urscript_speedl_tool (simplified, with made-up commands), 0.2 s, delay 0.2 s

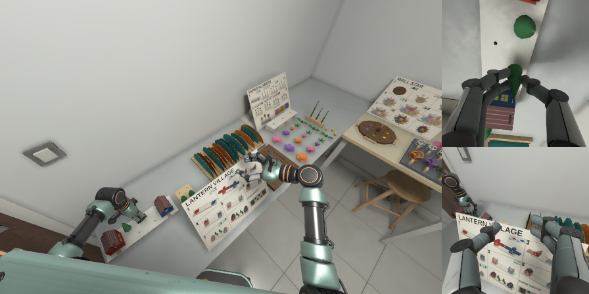R 88 553 370, -80 39 46, 50 0 87, 50, tips 0 -34 146, 12 33 146, -12 33 147. L -384 823 271, 6 100 6, -74 0 67, 14, tips 0 16 145, 12 -16 146, -12 -14 146. Base. Camera 895, 0 77 64, 100 0 0

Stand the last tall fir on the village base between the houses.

right: speedl(in_tool([0.000, 0.000, 0.000, 0.00, 0.00, 0.00]), a=5)
right: rq_move(155)
right: set_thumb([0.000, 0.000, 0.000])
right: set_index([0.000, 0.000, 0.000])
right: set_middle([0.000, 0.000, 0.000])
left: speedl(in_tool([0.000, 0.000, 0.000, 0.00, 0.00, 0.00]), a=5)
left: rq_move(255)
left: set_thumb([0.000, 0.000, 0.000])
left: set_index([0.000, 0.000, 0.000])
left: set_middle([0.000, 0.000, 0.000])
set_base([0.000, 0.000, 0.00])
